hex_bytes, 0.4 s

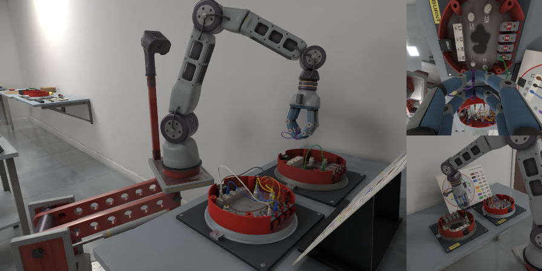R 324 251 878, -13 98 -12, 69 0 -73, 0, tips 19 -8 146, 18 7 144, -18 8 146, -18 -8 146. Base. Camera 414, -1 27 96, 100 2 0

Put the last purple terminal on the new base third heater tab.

4928F564E7E664C7DCFFF8018557AA80079878180079C776800867774800800800
